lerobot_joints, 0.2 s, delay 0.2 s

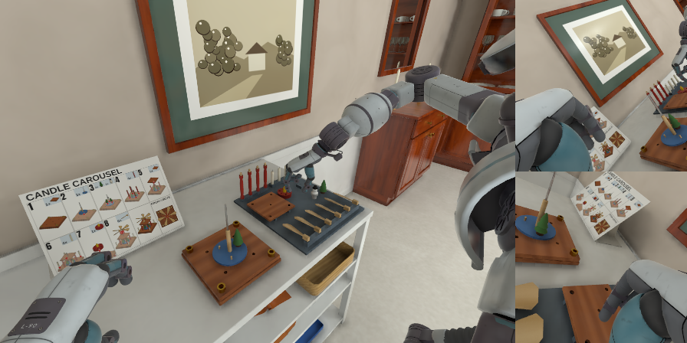R joints 129 54 -119 123 53 -40 51, 649 -115 125, 4 3 -100, 80 60 5, 24, tips 21 28 153, 22 89 154, 9 54 93. L joints 29 51 43 99 104 -89 -46, 559 600 295, 37 -35 -86, -61 60 -52, 62, tips 22 -17 153, 30 -99 154, 6 -99 154. Torso joints 443. Camera 224 640 664, 56 -68 -47, -77 -63 -2
{"right_j1.pos": 129.3, "right_j2.pos": 53.8, "right_j3.pos": -119.1, "right_j4.pos": 123.5, "right_j5.pos": 53.3, "right_j6.pos": -39.6, "right_j7.pos": 51.5, "right_grip.pos": 20, "right_thumb_x.pos": 21.0, "right_thumb_y.pos": 27.5, "right_thumb_z.pos": 153.0, "right_index_x.pos": 22.3, "right_index_y.pos": 88.8, "right_index_z.pos": 154.4, "right_middle_x.pos": 8.6, "right_middle_y.pos": 54.4, "right_middle_z.pos": 92.9, "left_j1.pos": 28.9, "left_j2.pos": 50.6, "left_j3.pos": 43.1, "left_j4.pos": 98.9, "left_j5.pos": 104.2, "left_j6.pos": -88.6, "left_j7.pos": -45.6, "left_grip.pos": 52, "left_thumb_x.pos": 21.5, "left_thumb_y.pos": -17.1, "left_thumb_z.pos": 153.3, "left_index_x.pos": 29.7, "left_index_y.pos": -99.3, "left_index_z.pos": 154.5, "left_middle_x.pos": 6.0, "left_middle_y.pos": -98.8, "left_middle_z.pos": 154.5, "t1.pos": 443.4}

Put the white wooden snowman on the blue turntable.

{"right_j1.pos": 133.1, "right_j2.pos": 64.8, "right_j3.pos": -123.6, "right_j4.pos": 120.4, "right_j5.pos": 77.5, "right_j6.pos": -31.7, "right_j7.pos": 13.5, "right_grip.pos": 20, "right_thumb_x.pos": 21.1, "right_thumb_y.pos": 27.3, "right_thumb_z.pos": 153.1, "right_index_x.pos": 22.0, "right_index_y.pos": 88.3, "right_index_z.pos": 154.5, "right_middle_x.pos": 8.6, "right_middle_y.pos": 54.4, "right_middle_z.pos": 92.2, "left_j1.pos": 28.9, "left_j2.pos": 50.6, "left_j3.pos": 43.0, "left_j4.pos": 98.8, "left_j5.pos": 104.1, "left_j6.pos": -88.6, "left_j7.pos": -45.6, "left_grip.pos": 52, "left_thumb_x.pos": 21.7, "left_thumb_y.pos": -17.0, "left_thumb_z.pos": 153.3, "left_index_x.pos": 29.7, "left_index_y.pos": -99.7, "left_index_z.pos": 154.8, "left_middle_x.pos": 6.0, "left_middle_y.pos": -99.0, "left_middle_z.pos": 154.5, "t1.pos": 444.0}
